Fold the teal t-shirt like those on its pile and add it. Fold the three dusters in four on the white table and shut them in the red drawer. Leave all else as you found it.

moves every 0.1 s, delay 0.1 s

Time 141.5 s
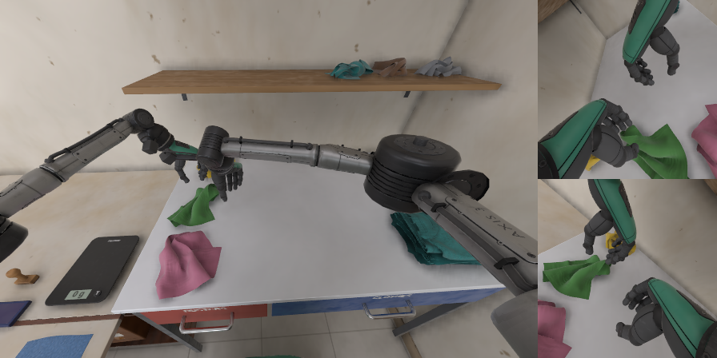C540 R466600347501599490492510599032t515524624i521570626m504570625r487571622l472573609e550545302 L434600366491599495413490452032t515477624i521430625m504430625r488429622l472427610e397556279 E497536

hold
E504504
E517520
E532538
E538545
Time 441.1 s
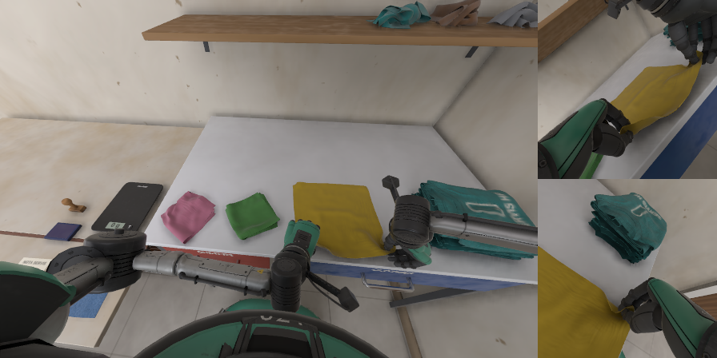C550 R578628290483598505598517494000t516549621i525553625m504555626r488548621l473550610e623544243 L523628296511597524461526412000t515453621i519444625m504446624r488449622l473447610e423594275 E506546

L500500500
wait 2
R500500500500500499500t502517492i495486494m500492496l500501500 L500500500499500501500t503482491i501514494m500505498l500499500
R501500501499500497500t500506497i495492496m500496497r500504500l500504500 L500500500497500502500t502494497i501508497m500501499r500496500l500496500
R502501500499500496500t499489502i497502499m500503499r500510501l500509500 L500500499496500502500t500508502i501499500m500496501r500493500l499492500
R502501500499500496500t500487504i499502500m501501500r500507500 L499501498495500502500t499512503i500497500m500495501r500493500
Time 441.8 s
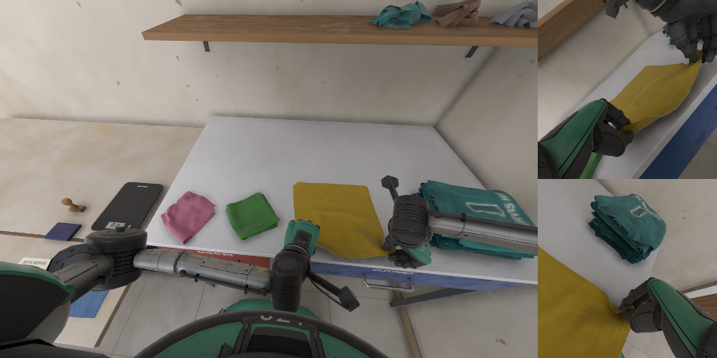C550 R578628290485599504599515494000t515550621i523554626m503555626r488549621l473551609e623544244 L523629296509597522460524411000t516454621i521444625m504446624r488448622l473446610e424594276 E506546

R503501499499500496500t501480504i499508500m501507500r500507499l500509500 L499501497496500502500t499517504i500493500m500491502r500492500l500494499
R504500500499500496500t501488503i499504500m500503500r500504500l500504500 L499500497496500502500t500510502i501496500m500496500r500496500
R505500500499500496500t500490501i499508500m500508500r500509500l500507500 L499500496496500502500t500508501i500493500m500493500r500493500l501492500
R505500500499500496500t500499500i500501500m500501500r500504501l500503500 L499500496496500502500t500501500i500498500m500499500r500497500l500496500
R504500499498500496500t500496499i500506500m500506500r500507500l500507500 L499500496496500502500t500506500i500493500m500494500r500493500l500492500
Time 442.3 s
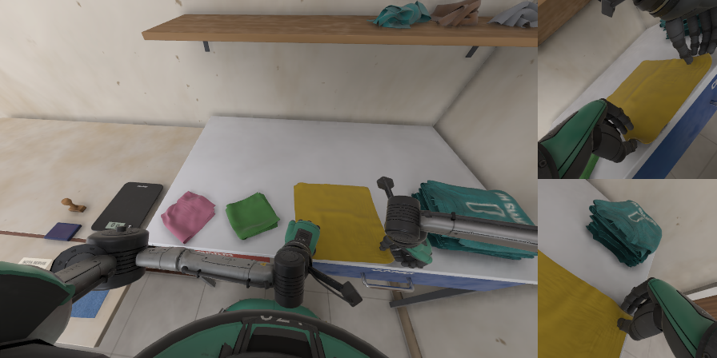C550 R580629290492600503599508494016t515530625i521562625m504561625r488561622l473563610e622545247 L522629294506599515460516410017t515470625i521438625m504437625r488438622l473436609e425594276 E506546

R505499499498500496500t500500499i500501500m500501500r500502500l500502500 L498499496496500501500t500502500i500498500m500498500r500498500l500498500
R505499500499500496500t500494500i500506500m500506500r500507500l500507500 L497499495495500502500t500507500i500493500m500493500r500493500l500493500
R506500500499500496500t500498500i500502500m500502500r500502500l500502500 L497500495496500502500t500502500i500499500m500498500r500498500l500499500
R507499499500501497500t500493500i500507500m500507500r500507500l500507500 L497499493497500501500t500507500i500494500m500493500r500493500l500494500
R509498499t500499500i500501500m500502500r500501500l500501500 L496498492t500502500i500498500m500498500r500498500l500498500
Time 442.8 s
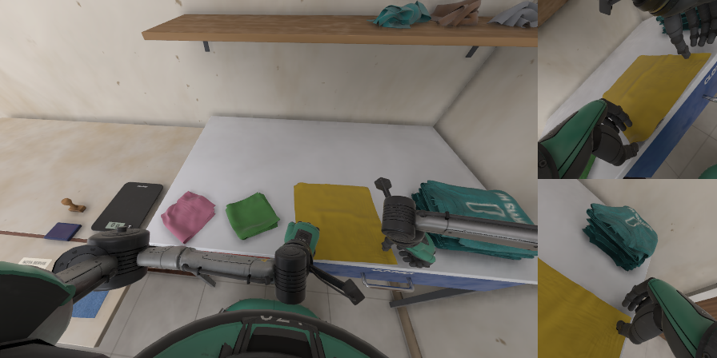C550 R583629290499600500600501494027t515526625i521568625m504568626r488569622l473571610e621545248 L521629292503600508459508409031t515476625i521430625m504430625r488430622l472428609e425594276 E506546

R510497499t500494500i500506500m500506500r500506500l500506500 L495497492t500507500i500493500m500494500r500494500l500493500
R508496499500499500500t500498500i500502500m500502500r500501500l500502500 L494496493t500502500i500498500m500499500r500499500l500498500
R504493501500494500500t500493500i500507500m500507500r500507500l500507500 L495493498499500501500t500507500i500494500m500494500r500494500l500494500
R499490503500488500500t500498500i500501500m500501500r500501500l500501500 L496490503498500501500t500502500i500499500m500498500r500498500l500499500
R497486505500485500500t500494500i500506500m500506500r500506500l500506499 L497486510497500502500t500506500i500494500m500493500r500493500l500494500e501493509
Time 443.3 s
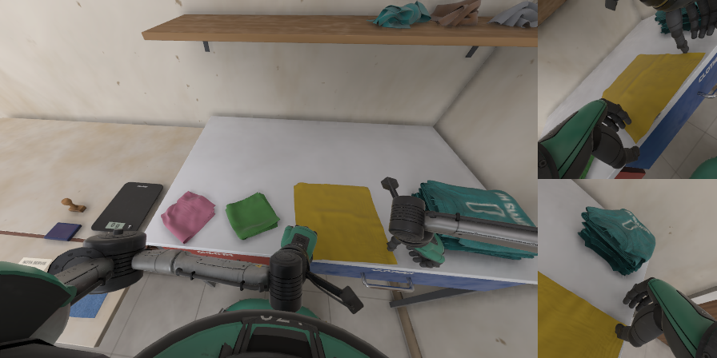C550 R587627290500600500600500496038t515520624i521574625m504574626r488574622l473577610e623544244 L519627288503600506459506409042t515482625i521425625m504425625r488424622l472422609e424594275 E506546

R496484506500485500500t500498500i500501500m500501500r500501500l500501499 L497483513497500502500t501501500i500498500m500498500r500498500l500498500e501492511
R496483506500485499500t500493500i500507500m500507500r500507500l500506500 L498482514497500501500t501507500i500493500m500494500r500494500l500493500e502492511
R496485507500485499500t500498500i500501500m500501500r500502500l500501500 L498484514497500501500t500502500i500498500m500499500r500499500l500499500
R497486507500485500500t500494500i500506500m500506500r500506500l500506500 L498486515t500506500i500494500m500494500r500494500l501497500
R498488508501484501500t500498500i500502500m500501500r500501500l500501500 L498488515499499499500t500502500i500498500m500498500r500498500l500499500
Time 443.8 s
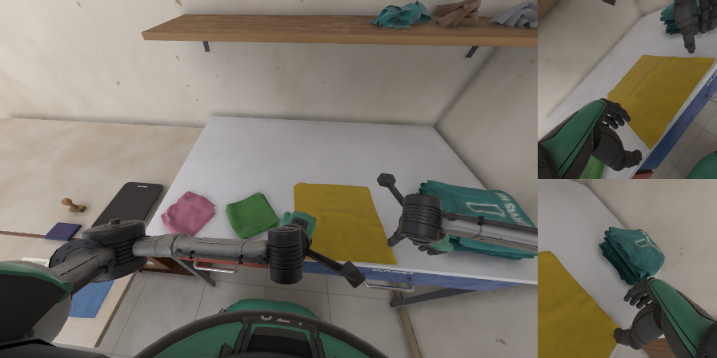C550 R585620293500600500598500522052t515513624i521580626m504581626r487581622l473583609e624542240 L517620294500600501460501409056t515489625i521418625m504418625r487417622l472415609e424591280 E506546

R499489508502484501500t500493500i500507500m500507500r500507500l500507500 L498490515t500506500i500495500m500494500r500494500l501497500
R500490509502484501500t500498500i500502500m500502500r500502500l500501500 L498490515499499499500t500502500i500498500m500498500r500498500l500497500
R500490510502484501500t500494500i500506500m500507500r500507500l501503500 L498490516499499499500t500505500i500495500m500495500r500495500l500497499
R500491510502484500500t500498500i500502500m500502500r500502500l500501500 L498491516500499498500t500503500i500497500m500498500r500498500l500497499
R500492510501484500500t500493500i500506500m500506500r500506500l499507498 L499492516500499498500t500505500i500495500m500495500r500495500l500495498
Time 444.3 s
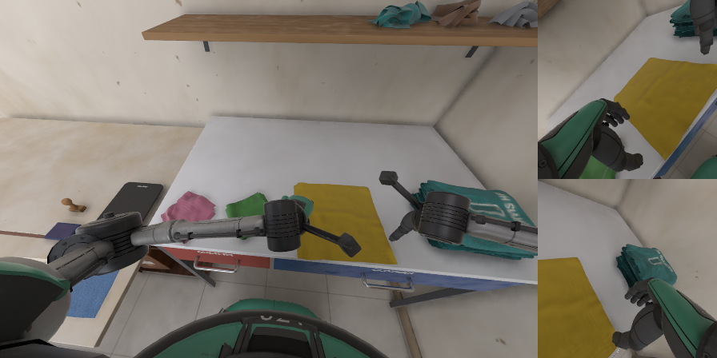C550 R585614297499600502588500548063t515508625i521586626m504586626r487587622l473586610e626540232 L516614302502600499461500408066t515493625i521413625m504413625r487412622l472410609e424589282 E506546

R500493511501484501500t500497500i500503500m500502500r500502500 L499493516i500498500m500497500r500497500l499494498
R500495511501484501500t500494500i500506500m500506500r500506500l500506498 L500495515499499499500t500505500i500496500m501495500r500495500l499493498
R500497510502484501500t500497500i500503500m500503500r500503500 L500496514499499498500
R500498510502483501500t500496500i500504500m500504500r500504500l500503499 L501498513500498498500t500503500i500497500m500497500r500497500l500497499
R499499511501482501500t500497500i500503500m500503500r500503500l499503499 L501499513500496499500t500502500i500497500m500497500r500498500l500497499
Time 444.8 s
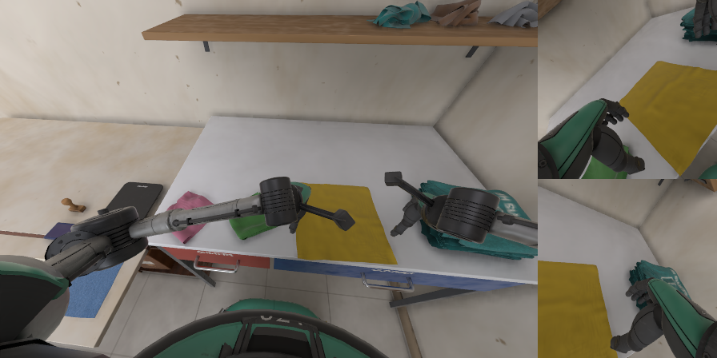C550 R585612303497600503571500570078t515500625i521593626m504593626r487594622l473594607e626540224 L516611309504600498462500407079t515500625i521407625m504406625r487406622l472405607e423587283 E506546

R497500511501482501500 L503500512500496499500m500498500
R496500511501481501500t500498500i500502500m500502500r500502500l500502499 L503501512500496499500t500502500i500498500m500498500r500498500
R496500511501481501500 L504501511501496499500
R496501512501481501500t501498500i500502500m500502500r500502499l500502499 L504502510501496499500t500502500i500498500m500498500r500498499l500499499e506498504
R494502512501481501500i500501500 L506502510500496499500
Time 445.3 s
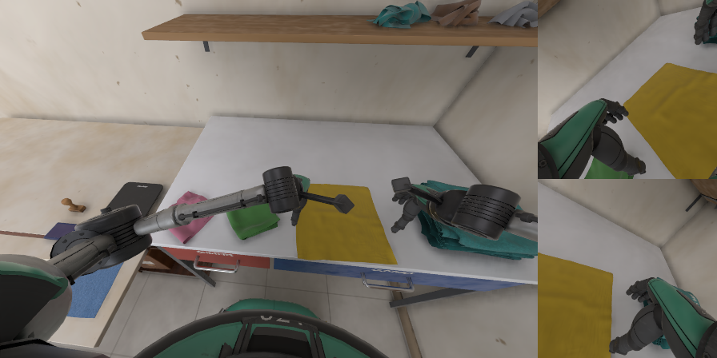C550 R583612308494600503545500589085t514497625i521597626m504597626r487597622l473597606e626539219 L517612316506600499468501405085t515503625i521403625m504403625r487403622l472403606e425587284 E506546

R494503512502481501500t500498500i500501500m500502500r500502500l500503499 L506503510500496499500t500502500i500498500m500498500r500498500l500498499
R493504512502481500500i500501500 L507504510500496499500
R494505511501483500500 L506505509500496499500
R496503508501489500500 L504503505500497499500
hold
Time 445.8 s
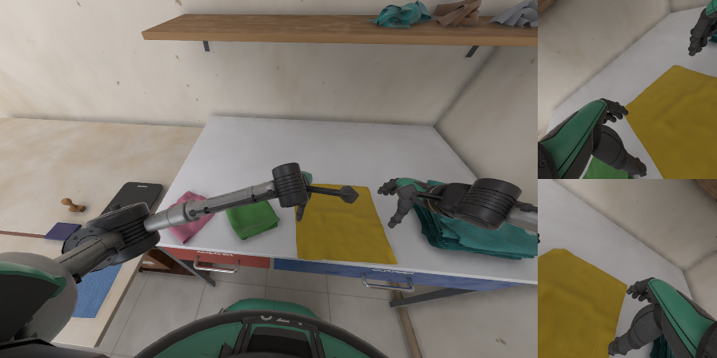C550 R580613314492600503514499599090t515494625i521599626m504599626r487600622l473599605e626539221 L521613320508600499475501403090t515506625i521401625m504401625r487400622l472400605e429587285 E506546

R499499500
hold
hold
R499509501499499501500 L504509500500499500500
R499518502500497500500 L507518500500497500500
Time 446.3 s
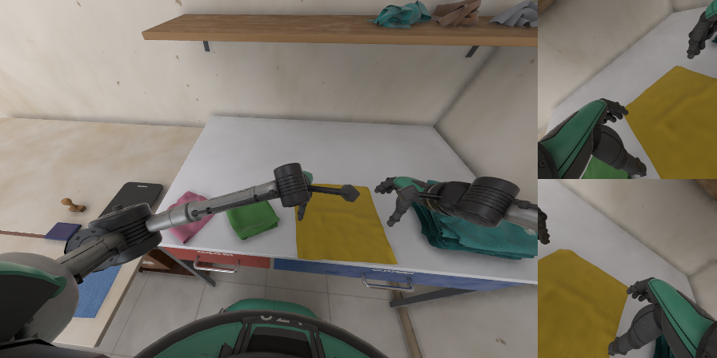C550 R580614315492600503510498599090t515494625i521600626m504599626r487600622l473599605e626540221 L521614321509600499476501403090t515506625i521401625m504401625r487400622l472401605e429587285 E506546

R499523503500497500500 L509522500500496500500
R499521503500497500500 L508520499500495500500
R498519502500497500500 L507518499500495500500
R499517501501497500500 L506518499500496500500
R499515501501497500500 L503517500500496500500
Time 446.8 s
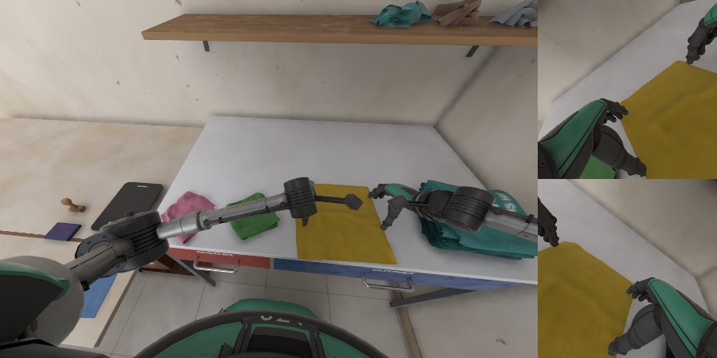C550 R579623316491600502505498600090t515494625i521600626m504599626r487600622l473599605e626541226 L525623321509600500483501401090t515506625i521401625m504401625r487400622l472401605e433590283 E506546

R500514501500497500500 L502515500500496500500
R499513500500498500500 L501513500
R500512500 L501512499
R500511500 L500511500
R500509500 L500509500
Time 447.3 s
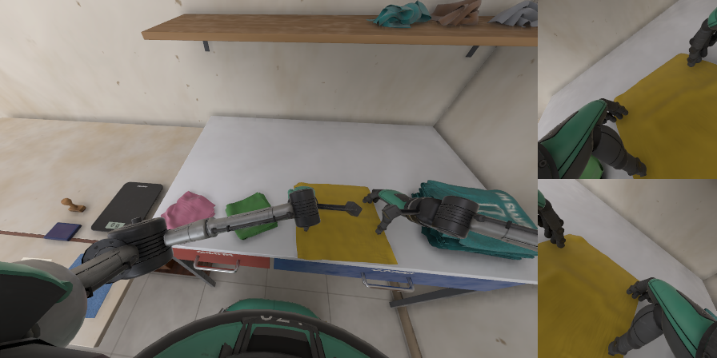C550 R579630317491600502501498600090t515494625i521600626m504599626r487600622l473599605e626542229 L526631321508600500488501401090t515506625i521401625m504401625r487400622l472401605e435593280 E506546

R500507500 L499507500
R500505500 L499505500500499500500e499499501
R500504500 L500504500
R500503500 L500503500
hold
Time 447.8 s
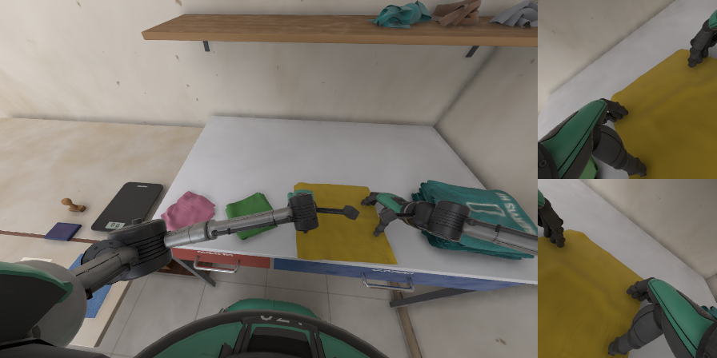C550 R579634317491600503501498600090t515494624i521600626m504599626r487600622l473599605e626543231 L526634321508600500488501401090t515506625i521401625m504401625r487400622l472401605e435593280 E506546

hold
Rt501502500i500498500m500498500r500498500 Lt500498500i500503500m500502500r500502500
Rt501504501m500499500r500495500l500496502 Lt500497501r500506500l500504502
Rt501514502i500494501m500497500 Lt500488502i499506501m500504501r500506500l500505502
Rt501522502i500491501m500494500r500496500l500496502 L500502500500500500500t501481502i499509502m500506501r500505500l500505502
hold
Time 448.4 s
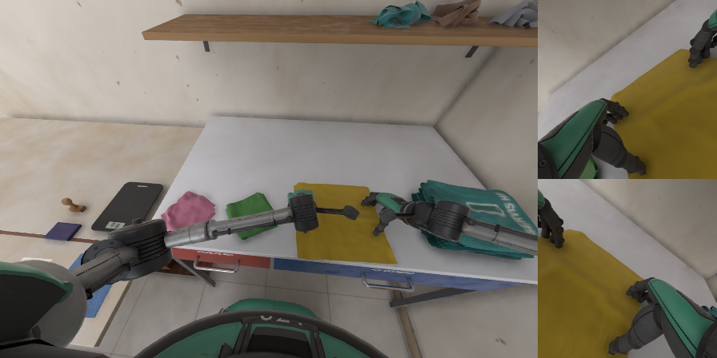C550 R579634317491600502501498600084t515497625i521595626m504597626r487595622l473596607e626543231 L526634321508600500488501401083t515502626i521406626m504403625r487406622l472405607e435593280 E506546

Rt501520501i500493501m500495500r500498500l500498501 Lt501483501i500506501m500505500
Rt501516499i500494500m500496500r500497500l500497501 Lt500482499i500507500m500505500r500501500l500501501
Rt500490498i500505499m500499500r500499500l500499500 Lt501481498i500508499m500506499r500502500l500502501
Rt500489499i500508499m500499500r500497500l500499501 Lt501481497i500508499m500506499r500503500
Rt500497499i500501499m500495499r500493500l500494501 Lt501483495i500514497m500511499r500507500l501506501
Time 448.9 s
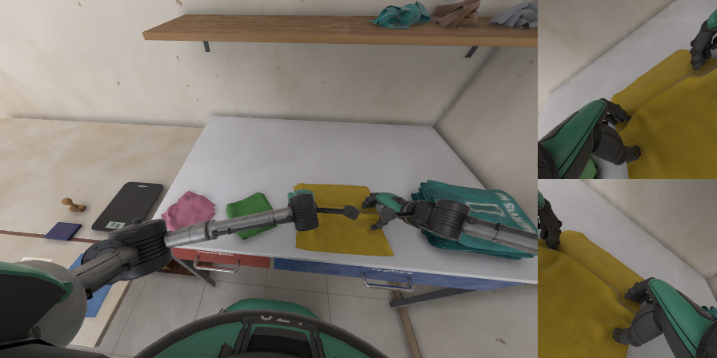C550 R579634317491600502501498600064t516511625i521589626m504591626r487592622l473593608e626543231 L526634321509600500488501401048t516478626i520419627m504412625r487409622l472407608e435593281 E506546

Rt499497499i500499499m500499500r500498500l500499501 Lt500487495i500515497m500517499r500511500l500511501
Lt499496498i500510498r500515500l500515501
Rt500502500i500501500m500498500r500499500l499502499 Lt498517503i501494501m500503501r500508500l499505500
Rt500510500i500496500m500494500r500495500l499497500 Lt499524503i501485501m499491501r500497500l500496500
Rt500511500l499496500 Lt499526502i500481501m499481501r500487500l500488499
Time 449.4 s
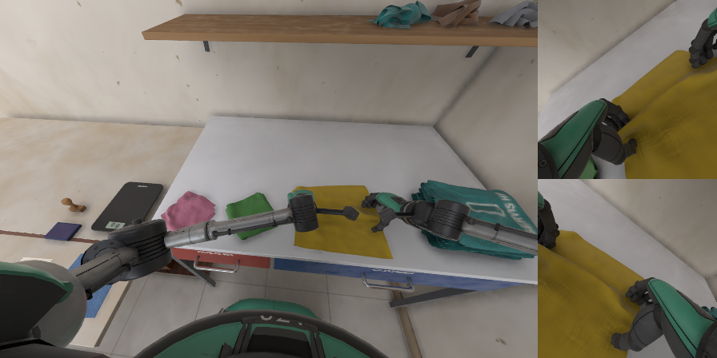C550 R579634317491600502501498600068t516506624i521590626m504588625r487588622l473588610e626543231 L526634321509600501488502401030t515473623i521428625m504427624r487423622l472421609e435593280 E506546

Rt500507500i500497500r500496500l499499499 Lt500523500i500486500m499480500r500487500l501492500
Rt500504500i500498500m500497500r500495500l499499498 Lt500519499m500483500r500493500
Ri500498500m500497500r500495500l499499498 Lt500513499l501500500
R500500501500500500500r500496500 L500500501t500508499l500498499
Rt500503500i500498500m500498500r500497500l500499499 Lt500503500m500498501
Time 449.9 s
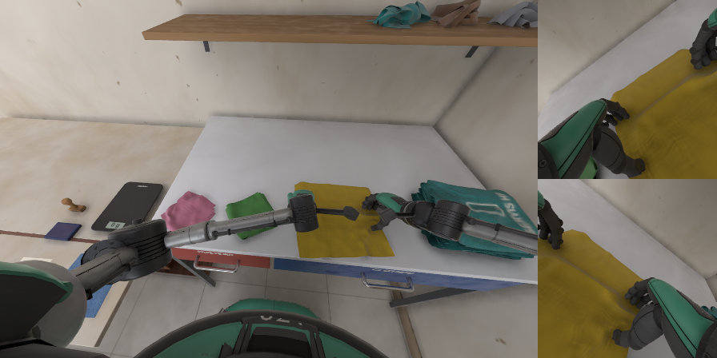C550 R579634317491600502501498600056t516512624i521585625m504581625r487580622l472581610e626543231 L526634321508600501488502401079t515502623i521411625m504404625r487410622l473412609e435593280 E506546

Rt500503500i500498500m500498500l500498500 Lt500495501m500500501l499496499
Rt500503500i500498500m500497500r500498500 Lt500492501m500503501
Ri500498500r500498500l500498500 Lm500504500
R501499500 L501499500t500500501i500496500m500501500r500497500l500496498
R502496500t499500500m500501500r500501500l500502500 L501496500499500500500t500502500
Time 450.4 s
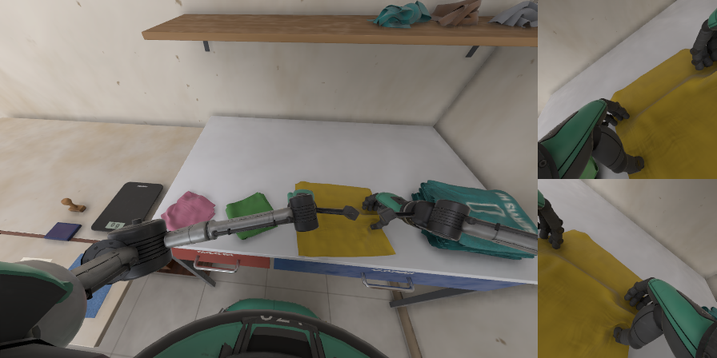C550 R579634317491600502501498600050t516515624i521582625m504578625r487577622l472578609e626543231 L526634321508600501488502401074t515497624i521411625m504405625r487410622l472409608e435593280 E506546

R503495503t499498500m500503500r500504500l500505500 L502494502m501500500l500497499
R502496507t499497500r500505500l500505500 L502496505m500502500
R501500509t500497500m500502500 L501500506
R500503506m500501500 L500503504
R500505502l500501500 L500505502
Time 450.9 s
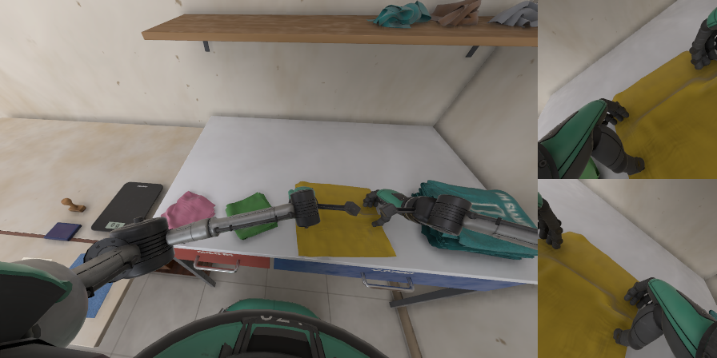C550 R580633319491600502501498600053t515513624i521582626m504581625r487581622l472583609e625543232 L526633323508600500488501401077t515499624i521407625m504407625r487407622l473406607e436593281 E506546

R500506499 L500506500
R500505499 L500504499500500499500
hold
L500503500
hold
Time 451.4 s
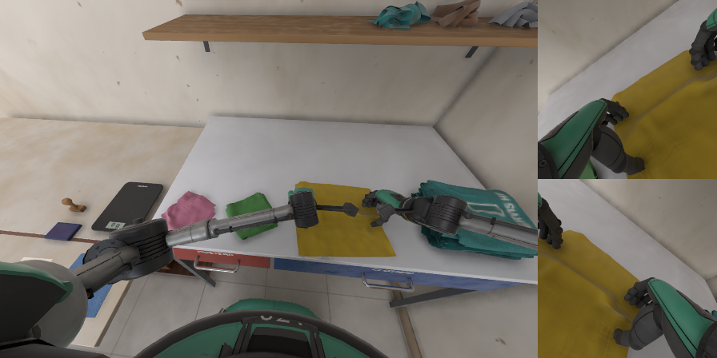C550 R579634320491600502501498600053t514513624i521582626m504581625r487581622l472584609e625544233 L527634323509600501488502401078t515499624i521407625m504406625r487407622l472405607e436593281 E506546

Rt501502500i500499500r500497500l500496500 Lt500498500i500501500r500503500l500503501
Rt501506500i500497500m500499500r500495500l500494500 Lt500492501i500504501m500502501r500505500l500505502
Rt501511499i500495499m500497499 Lt500487501i500507501m500504501
Rm500497500r500497500l500497500 Lt500485500i500507500m500505500r500503500l500503501
Rt501512499i500494500m500496500r500497500l500497500 Lt501481499i500509500m500506500
R501503501501500500500t500506499i500496500m500496500r500496500l500496500 Lt501480497i500510499m500508499r500504500l500504500
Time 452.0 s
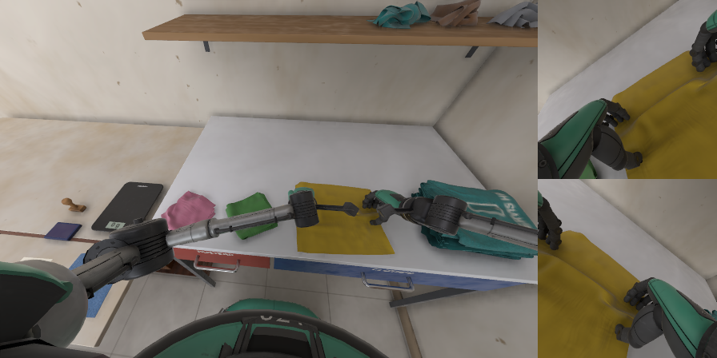C550 R579634320491600502501498600041t515521623i521577625m504579625r487576622l472578609e625544233 L527634323509600501488502401061t515488625i521415626m504410625r487412622l473411609e436593281 E506546

Rt500503500m500496500r500496500l500496500 Lt501486498i500509499m500509500r500508500l500507500
Rm500496500r500496500l500496500 L500503501t500494499i500507499m500511500r500511500l500510500
R501503500t500499500i500499500 Lt499500500l499505500
Rt499497501i500500501m500499501r500501500l500501500 L500503501t499507501i500498500m500503500r500502500l500501500
R501503501t499494502r500503500l500503500 Lt499512502i500495501m500499501r500497500l500497500
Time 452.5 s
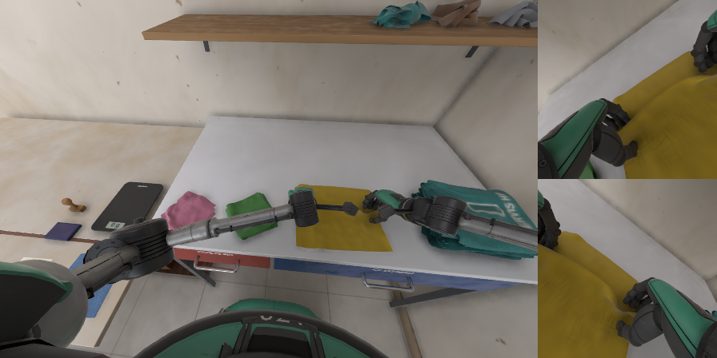C550 R579634320491600503501497600032t516526623i521573625m504574624r487571622l472572609e625544233 L527634324509600501488502401035t516473623i521426625m504421624r487423622l472421609e436593281 E506546

Rt499493501 L500502501t500513501i500494500r500495500l500496500
R501503501t499497501i500499500r500498500l500499500 L500503501t500509501i500498500m500500501r500498500l500499500
Rt500503500i500496499m500499500r500494500l500495500 L500503501t500507500m500501501r500501500l500501500
Rt500509499i500494499m500498500 L500503501t500499500i500504500m500503500r500504500l500504500
Rt501513497i500493498m500497499 L500503501t500494499i500502500m500500501r500506500l500506500
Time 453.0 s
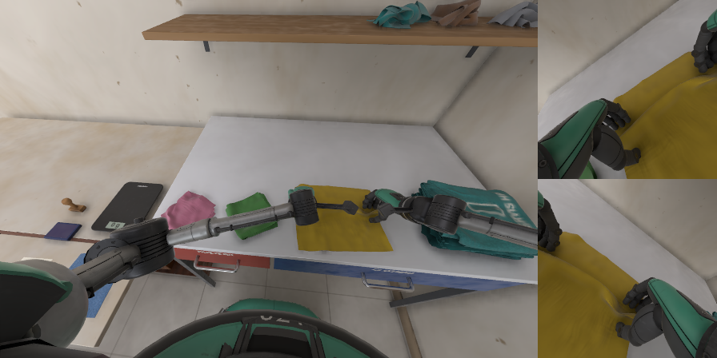C550 R579634321491600503501497600032t516524624i521571625m504573625r487570622l472572609e625544234 L527634324509600501488502401049t515485624i521421625m504422625r487421622l472419609e436593281 E506546

R501503501t501516496i500491498m500495499r500498500l500497500 L500503501t501483498i500506500m500502500
Rt501511497r500498500l500497500 L500503501500500500500t502474494i500511498m500505499
Rt500507498m500496500r500498500 L500503501t502471492i500515497m500508499r500503500l500502500
Rt500503500i500498500r500497500l500497500 Lt501480494i500512497m500508499r500505500l500504500
R501502500500500500500i500498500m500498500r500497500l500497500 L500502500i500508498m500508499r500506500l500506500
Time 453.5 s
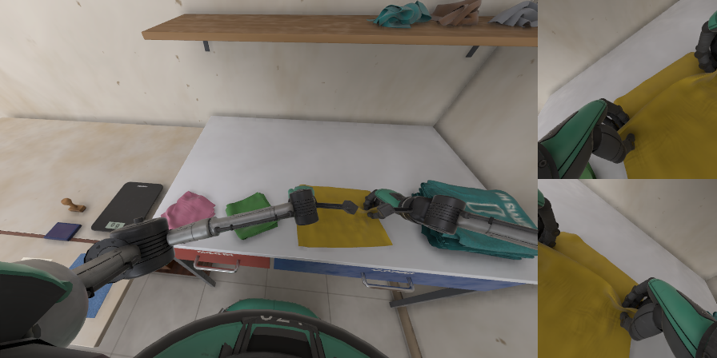C550 R580634321491600503501497600007t517542620i521561623m504567623r488566622l472568609e625544234 L527634325509600501488502401009t517456618i521436623m504429624r487427622l472425609e436593281 E506546

Rm500498501r500497500l500497500 L500502501t500500501i500504500m500506500r500507500l500507500
Rt500502500i500497500m500498501r500497500l500497500 L500502501500500500500t500502502r500506500l500506500
R500501500500501500500t500501500m500498501 Lt499504503i500502501r500505500l500505500
Rt500503499i500497500m500498500r500498500l500498500 L500502500t499502501i500502500m500502500r500504500l500504500
R500501500m500498500r500498500l500498500 Lt500501501r500503500l501503500
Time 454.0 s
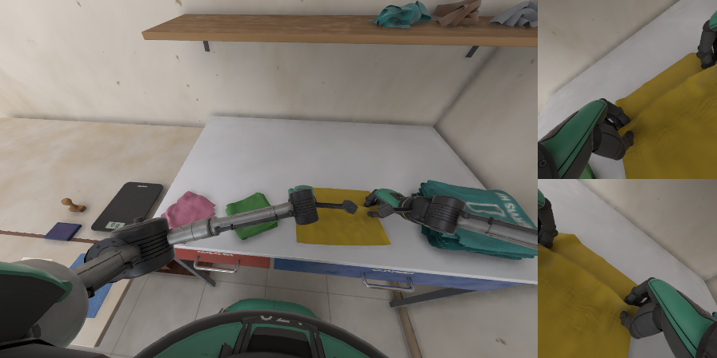C550 R580634321492600504502496600003t517543621i521558623m504563624r488561622l472563609e625544234 L527634325509600502488503401003t516456620i521440623m504436623r488436621l472434610e436593281 E506546

Rt500506498i500496499m500497500r500498500l500498500 L500501500t500496499i500504499m500503500r500502500l501503500
L500501500
R500501500t501511496i500493498m500496500r500499500l500499500 L500501501t501489495i499507498m500504499r500501500
R500501500501500500500r500499500l500498500 L500501501500500500500t501488495i499508498r500502500l500501500
Rt501516493i499489497m500495499r500498500 Lt502485493i499510497m500504499l500501500
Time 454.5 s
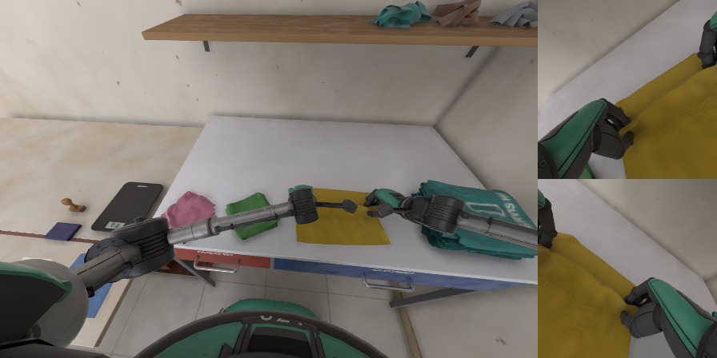C550 R580634321492600504502496600000t517544621i521558624m504560624r488559622l472561609e625544234 L527634326509600501488503401000t516455620i521441623m504439623r488440621l473438610e436593281 E506546

R500501500i499489496r500498500l500498500 Lt502484492i500511496m500505499l500502500
Rt502517491i499487495m500495498r500498500l500498500 L500500500t502483492i500512496r500501501
R500500501t502517492r500498500l500498500 L500500501501500500500m500505499r500502500l500502500
Rt502518492i499486495 Lt502482492i499513496m500506499r500502500
Rt502518491m500495499l500499500 Lt502482491r500502500l500502500
Rt502519491i499485495r500499500l500499500 Li499514495m501506498
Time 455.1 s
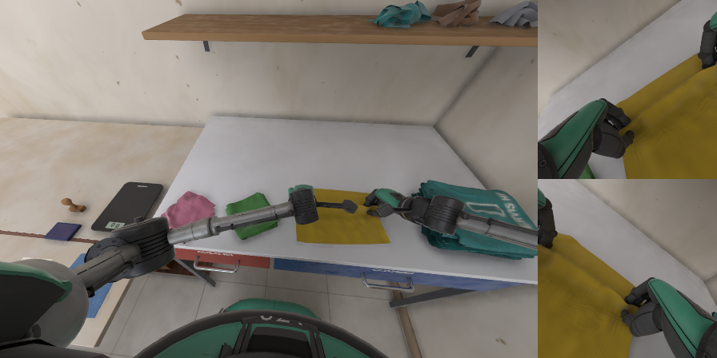C550 R580634321492600505502496600000t516546621i521558625m504557623r488556622l472558609e625544234 L527634326509600503488504401000t517454620i521440624m504441624r488442621l473440610e436592281 E506546

Ri499484494m500494498r500498500l500498500 Lt502481491i499515495m501506498r500502500l500502500
Rt502520490
Ri499483494r500498500
Rl500499500 Lt502480490i500516494m500507498r500501500l500501500
Rm501495498 Lr500501500
Rt502520490i498483493m501494498r500499500l500499500 Lt502479490m500507497l500501500
Lr500501500
hold
Rt503521490i500482493l500499500 Li499517493m501507497l500501500
hold
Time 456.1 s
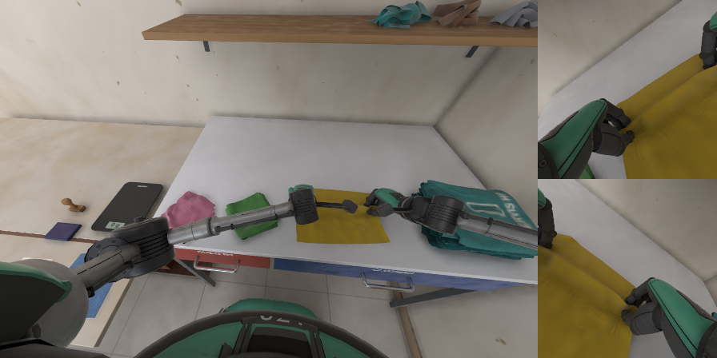C550 R580634322492600505502495600000t516547621i520558626m504556624r488552622l472554609e625544234 L527634326509600503488504401000t517454621i521440625m504443624r488446621l473444610e436592281 E506546

Rt503521489
Rt502521489m501493497r500499500l500499500 Lt501479489
hold
R501500499t501518490i496483493m500494497 L500500500t501482491i498516494m500506498
R501498499499500500500t500507497i497489496m500497499r500503500l500503500 L500499499498500500500t499493497i498510497m500503499r500498500l500498500
R501497498498500500500t499491502i498499499m500504501r500507500l500507500 L500497499497500500500t498509502i499501500m500497501r500492500l500494500
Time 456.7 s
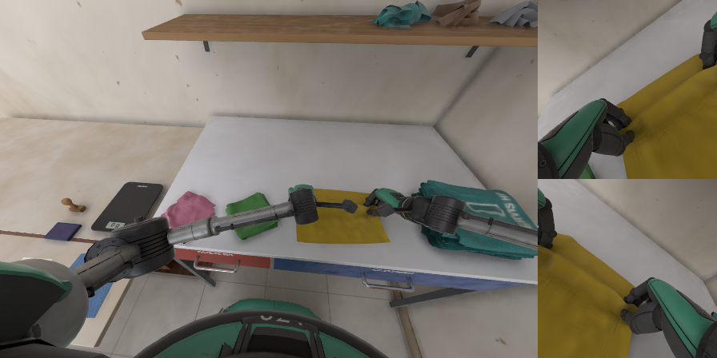C550 R580634321492600505502496600000t516547621i522558626m504555624r488551622l472553609e625544234 L527634326509600503488504401000t518454622i522440625m504443624r488446621l473445610e436592281 E506546

R500497499497499500500t499486503i500502500m500506501r500510500 L500497498497500500500t497515503i499498500m500495501r500492500
R500497499t499484503i500503499m500506501l500506500 L500497498498500500500t498516503i500496500m500494501r500493500l500492500
R500498498498500500500t499488501i500505500m500505500r500505500l500506500 L500497498498500500500t499512501i500494500m500494500r500495500l500493500
Rt500494500i500504500r500504500l500506500 L499498498t500505500m500497500
R501499498498500500500m500502500l500505500 L499498497499500500500t500504500i500496500m500496500r500495500l500495500
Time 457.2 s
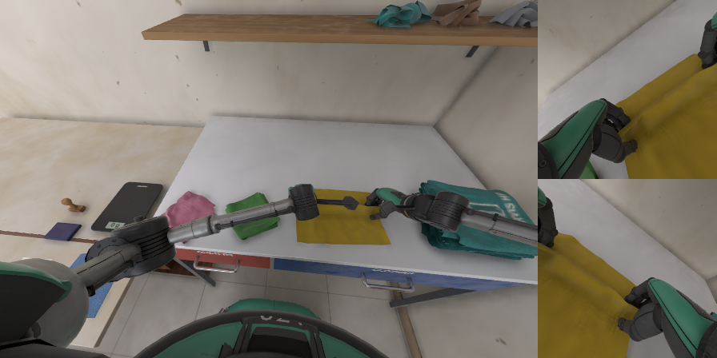C550 R580633320492600501501499600016t515530624i521562625m504562625r488562622l472563609e625543233 L527633325509600498488499401020t515471624i521436625m504436625r488436621l472434610e437592281 E506546

R501498498t500498500i500503500m500503500r500503500l500504500 L499499497499500501500t500503500i500496500m500497500r500496500l500496500
R500498498499500500500r500502500 L500499497498500501500t500504500i500496500m500495500r500495500l500495500
R499499498499500500500t500497500i500503500m500503500r500503500l500503500 L500499497t500504500i500496500m500496500r500496500l500496500
R500499498 L500499496499500500500t500504500i500496500m500496500r500496500l500496500
R500499499499500500500t500497500i500503500m500503500r500503500l500503500 L499499496499500500500t500504500i500496500m500496500r500496500l500496500
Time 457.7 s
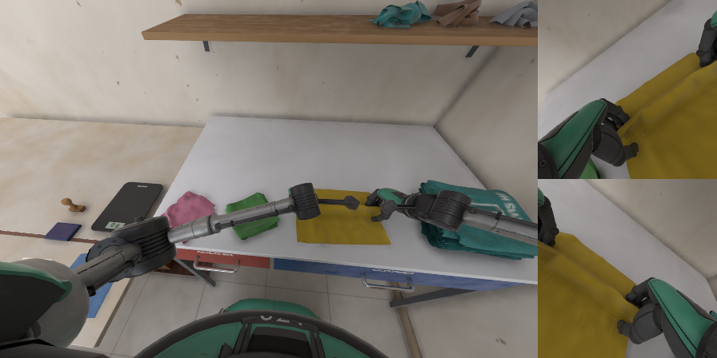C550 R580632319492600498501502600023t515527624i521566625m504566625r488567622l473569609e625543233 L526632323508600496488497401031t515476624i521430625m504430625r488429621l472428610e437592281 E506546

R500499499499500500500 Lt500504500i500496500m500496500r500496500l500496500
R499499499498500500500t500497500i500503500m500503500r500503500l500503500 L499499498498500500500t500504500i500496500m500496500r500496500l500496500
Lt500505500i500496500m500496500r500496500l500496500
R500502499500500500500i500502500 L500501498500501500500
R500504499503500500500 L501504499503500500500
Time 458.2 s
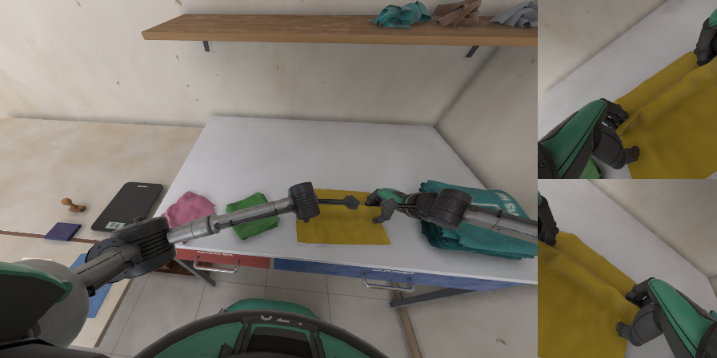C550 R580632319492600496501504600030t515524624i521570625m504570625r488570622l473572609e625543233 L526632322508599494488495401043t515482624i521424625m504424625r488423621l472421610e437592281 E506546

R500506498505500500500 L500507498505500499500
R500507499506500500500 L500507498506499499500
R500506499504500500500t501502500i500499500r500496500l500496500 L500505499t501497500i500501500m500501500r500505500l500504500e497500499
Rt501507499i500497499m500499500r500494500l500494500 L500505500502500500500t501492499i500503500m500502500r500506500l500506500
R500504500501500501500t502513498i500494499m500497500r500495500l500495500 Lt500496500i500504500m500504500r500503500l500502500
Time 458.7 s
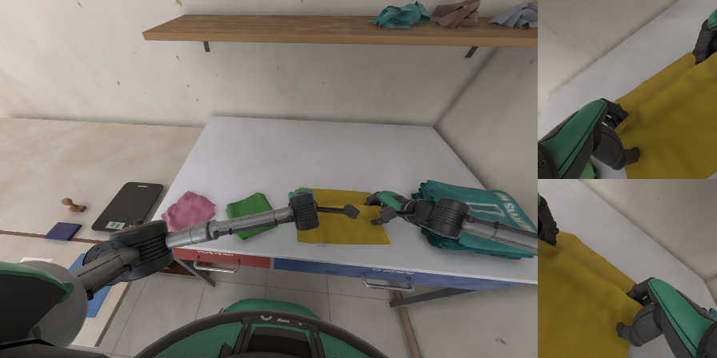C550 R580634319492600504501496600030t514524624i521570625m504570625r488569622l473571609e626544232 L527634322509600501488502401044t515482624i521424625m504423625r488425621l472423610e436593280 E506546

R500504501t502519496i499491498m500495499 L499504503t501491499i500504499m500502500r500503500l500503500
Rt502520494i499490498m500494499r500499500l500499500 L499504503500499500500t501482496i499509498m500504499l500503500
R500503501t501513496i500492498m500494499r500497500l500497500 L499504503t502471492i499514497m500507499r500503500
R500502501500501500500t500505498r500496500l500496500 L500503503t502475492i499514497m500507499r500503500l500503500
R500502501t499499501i500497500r500496500l500496500 L500502503i500510498m500507500r500504500l500504500
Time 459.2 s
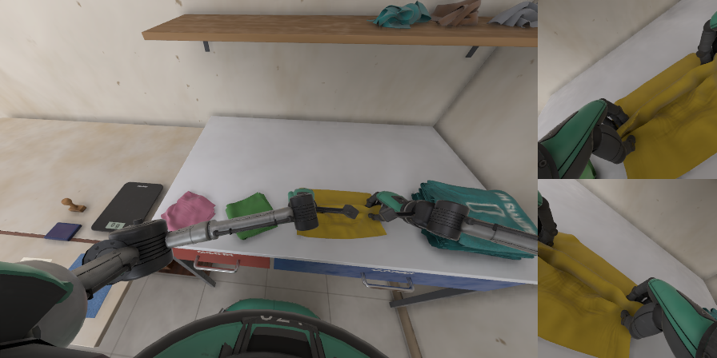C550 R580635319491599505501495600002t517545619i521560623m504563623r488563622l472565609e625544232 L527634323510600502489504401009t516458619i520437623m504431623r488430621l472428610e435593280 E506546

R500502501m500498501l500497500 L500502503500500500500t501495499i500506499m500506500r500506500l500506500
Rt499498501i500498500r500498500l500498500 L500502503t500499500i500505499r500505500l500506500
R500502501500500500500t500500501i500498500m500498501r500498500l500498500 L500502503t500498500i500505499m500503500r500505500l500505500
R500502502t500500501m500499501r500498500l500498500 L500502503t500499501r500504500l500504500
Rt500503499i500497499m500499500l500498500 L500502503500500500500t500497500i500506499m500502501
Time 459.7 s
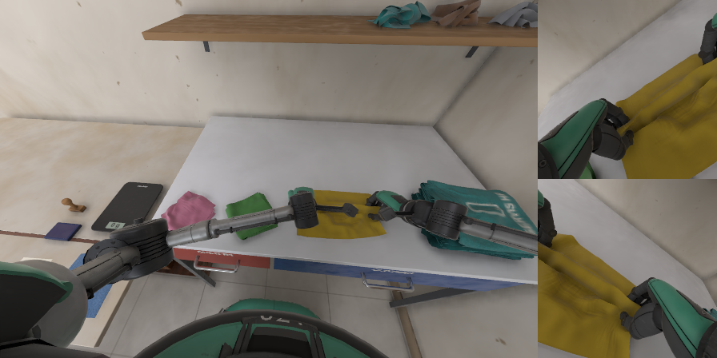C550 R580635320491599506502494600002t516542621i521559624m504560623r488559622l472561609e625544232 L527635324509600503489504401000t517454618i521440623m504438623r488438621l472436610e436593281 E506546

R501502501t500503499i500496499m500499500r500498500l500498500 L500502503r500502501l500502500
R501502501500500500500t500505498i500495498m500498500l500498500 L500501503t501491496i500509497m500503500r500502501l500502500
R500501502t500507498i500494498 Lt500491497i500509497l500502500
R500501502t501514494i499491497m500496499 L500502503t501487494i499511496m500504499r500501500l501502500
R500501502t501515494i499490497 L500501503500500500500i499512496
